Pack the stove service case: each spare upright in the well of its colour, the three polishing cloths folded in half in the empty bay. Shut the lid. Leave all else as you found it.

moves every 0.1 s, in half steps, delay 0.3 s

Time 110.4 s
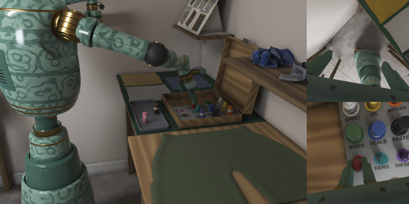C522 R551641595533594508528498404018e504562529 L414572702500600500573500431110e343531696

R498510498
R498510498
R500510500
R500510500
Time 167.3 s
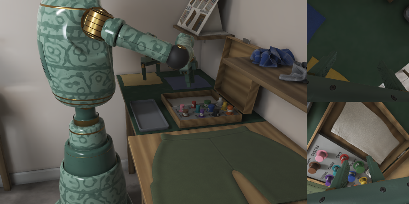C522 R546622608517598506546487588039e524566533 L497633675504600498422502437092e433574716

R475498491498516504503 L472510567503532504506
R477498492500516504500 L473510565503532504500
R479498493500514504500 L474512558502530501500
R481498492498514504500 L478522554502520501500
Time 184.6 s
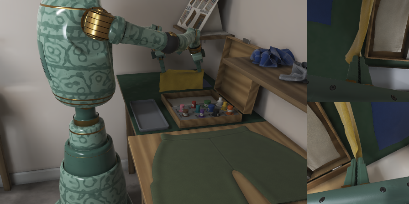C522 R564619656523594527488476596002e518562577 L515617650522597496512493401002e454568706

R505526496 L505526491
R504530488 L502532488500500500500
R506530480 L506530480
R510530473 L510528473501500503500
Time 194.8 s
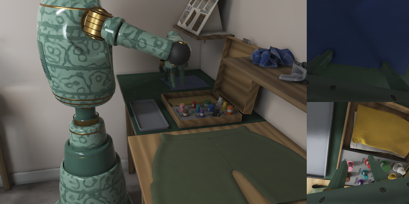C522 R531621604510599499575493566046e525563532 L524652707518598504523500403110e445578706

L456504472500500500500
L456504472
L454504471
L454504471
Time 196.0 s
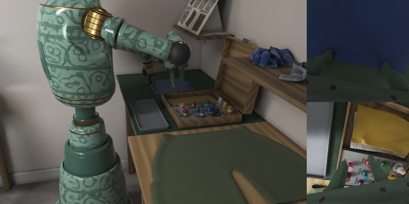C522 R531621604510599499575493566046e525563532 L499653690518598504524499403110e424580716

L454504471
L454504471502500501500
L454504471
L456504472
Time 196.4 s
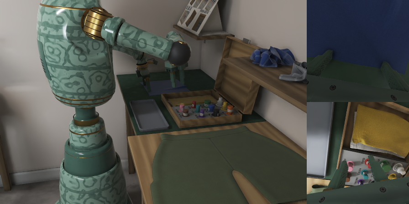C522 R531621604510599499575493566046e525563532 L489653683518598503524499403110e418581717

L456504472
L459504474
L463504476
L469504481
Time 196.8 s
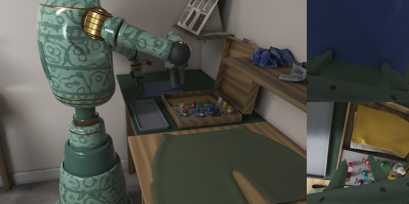C522 R531621604510599499575493566046e525563532 L481653678518598504524499403110e414581718

L475504487
L482504491
hold
L493504496
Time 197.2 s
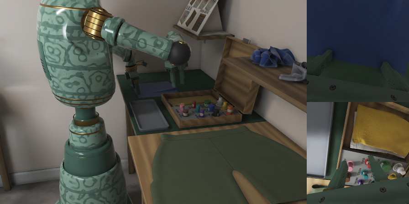C522 R531621604510599499575493566046e525563532 L475653674518598503524499403110e410581718

hold
hold
R494502511502504501500 L494486499
R489504521502506501500 L494468503
R485508528499506502500 L496456516
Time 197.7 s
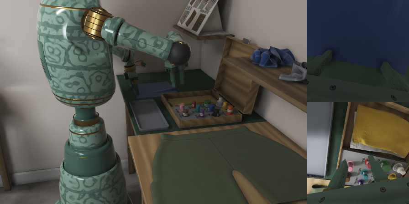C522 R531621604510599499575493566046e525563532 L474653673518598503524499403110e410581718

R485510533499506502500 L497458528502504501495
R482510538501508503500 L502470530502514501500
R480510542501510503500 L507486529501526503495
R478512545501510503500 L512496524502532505500
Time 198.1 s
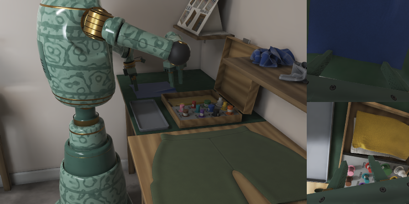C522 R529623608509600498578494563046e526563536 L473646675517598504524500403110e409579719

R478514547502510501500 L514500521502534505495
R478514547502512501500 L516500522503534504500
R478514547501512503500 L516500522503534504495
R478514547501510503500 L516500522503534504500
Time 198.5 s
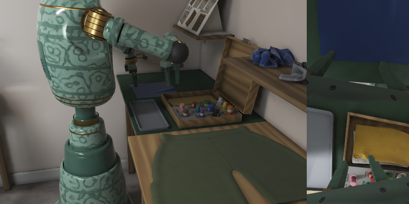C522 R525625618507600498582495557046e525565545 L475644681515599502505501400095e408574722

R478514547501510503500 L515500519502534505495
R478514547501510503500 L515500519502534505500
R478512547501510503500 L517498520503534504494
R478512547504510502500 L516500522503534504500
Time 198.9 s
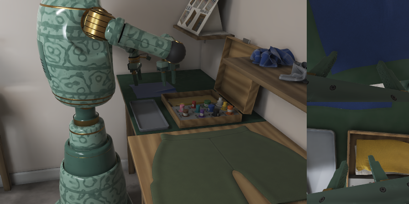C522 R520628628506600498586496550046e523567555 L478644686513599500479503402085e410572723

R479514548504512502500 L514500521503534504495
R479514548501512503500 L514500521503534504500
R478512547501510503500 L514500521503532504495
R477514549502510501500 L516500522503534504500
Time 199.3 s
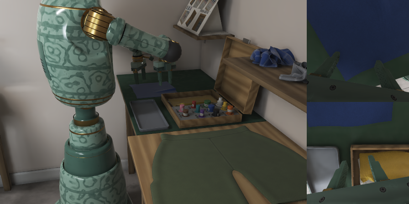C522 R515631638503600499590498543046e520568565 L482644691510600499455503411074e413571723

R478514547502510501500 L516500522503534504494
R478514547501510503500 L516500522502534505500
R480512546501510503500 L516498522502534505495
R482516538502510501500 L514500521501534503500
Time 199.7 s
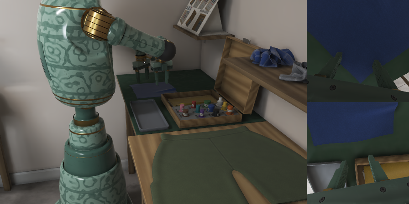C522 R511635648502600498593499536046e515570576 L485644695507600499434503425063e415571723

R484522530502508501500 L514500521501534503495
R491530518 L514498521503534504500
R497532510 L516498522503532504496
R499534502 L515500519503530504500
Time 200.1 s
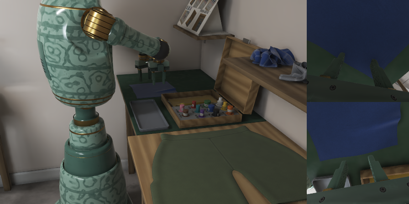C522 R507638657500600499596500529046e508571585 L488645700503600498418502443053e419571723

R500532500 L513502518503528504500
R500528500 L509508514501522503500
R498526499 L505516507502516501500
R498522499 L503524504
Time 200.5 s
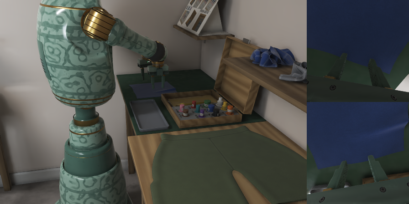C522 R506645659500600499596501528046e503573589 L492645704500600500407500464049e422571722

R500518500 L501528503500502500497
R500516500 L499526502
R498512499 L498520499
L498510499
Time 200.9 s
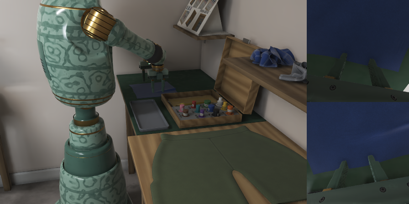C522 R506650659500600499596501528046e501576590 L493649706499600500404499474049e424573720

R500500500
hold
hold
hold
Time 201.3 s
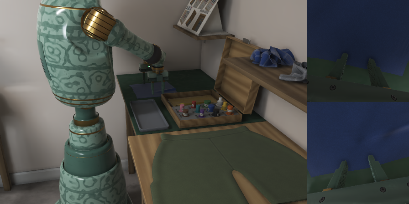C522 R506653659500600499596501528046e499577590 L493652706499600500404499474046e425575719

hold
R498500499 L502500501
R496502498 L504504500
R495506497 L506506501
R496506498 L503506499
R498506499 L500504500
R500504500 L498504499
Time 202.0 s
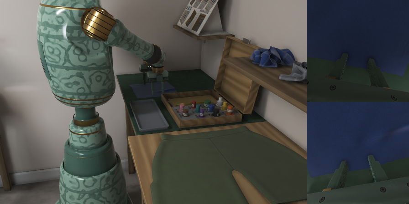C522 R505653659500600499596501528046e499577590 L493653707500600500404500474046e425575719

R500504500 L498506499
R500506500
R500506500
R500508500
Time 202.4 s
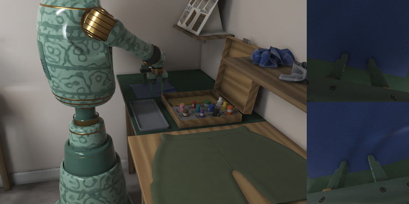C522 R505654659500600499596501528046e499577590 L494653707500600500404500473046e426575718

hold
R501506498
hold
R501504498
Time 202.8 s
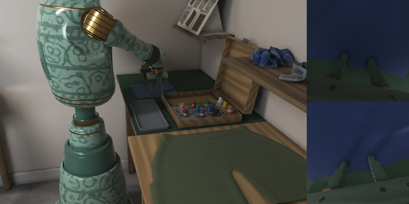C522 R505655659500600499596501528046e498577591 L494653707500600501404500473046e426575718

R500504500500500500494 L498506499499500502495
R500506500
hold
hold
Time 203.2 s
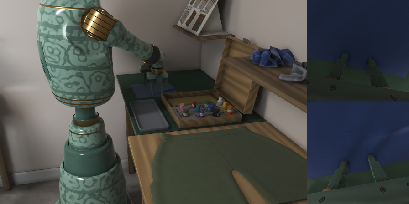C522 R505655659500600499596501528046e498577591 L494653707500600501404500473046e425575718

R501504498500500500495 L498506499499500502494
hold
R501506498
hold
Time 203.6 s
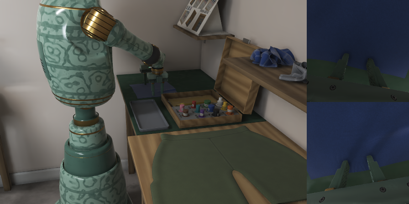C522 R505655659500600499596501528036e498577591 L494653707500600500404500473035e426575718

R501506498500500500494 L498506499499502502495
hold
hold
R501504498
R501504498500500500494 L496506498500500500494
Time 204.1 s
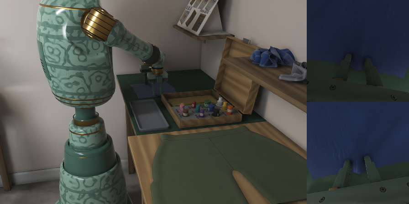C522 R505655659500600499596501528031e498577591 L494653707500600500403500474031e426575718

R501506498
hold
hold
R501506498500500500495 L496506498499500502496
hold
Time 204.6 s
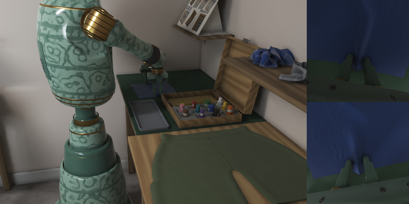C522 R505655659500600499596501528025e498577591 L494653707501600501403501474025e425575718

hold
R501504498
R501504498500500500494 L498506499499500502494
R501506498
hold
